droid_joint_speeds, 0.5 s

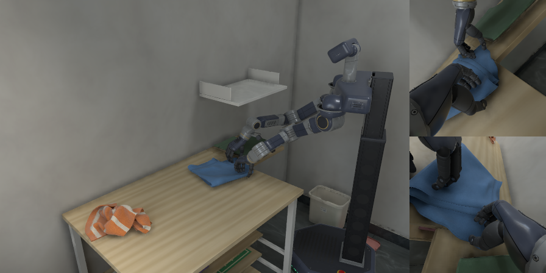R joints -7 58 -59 56 41 -57 1, 576 136 819, 7 -5 -100, 63 78 0, 34, tips 15 23 125, 21 71 126, 4 72 125, -12 72 122, -28 74 109. L joints -32 58 97 101 -14 -102 -102, 474 258 820, 10 -7 -99, -81 57 -13, 38, tips 14 -20 124, 21 -73 126, 4 -73 125, -12 -74 122, -28 -76 110. Torso joints 538. Base. Camera -41 1814 1735, 40 -83 -39, -90 -42 -3

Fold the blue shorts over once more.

[-0.02, 0.01, 0.00, -0.03, 0.01, 0.02, -0.01, 0.72, 0.000, 0.011, 0.000, 0.000, -0.011, 0.000, 0.000, -0.008, 0.000, 0.000, -0.010, 0.000, 0.000, -0.010, 0.000, 0.00, 0.00, 0.00, -0.02, 0.00, 0.02, 0.01, 0.69, 0.002, -0.011, 0.000, 0.000, 0.013, 0.000, 0.000, 0.011, -0.001, 0.000, 0.013, 0.000, 0.002, 0.008, 0.000, 0.000, 0.000, 0.000, 0.000]
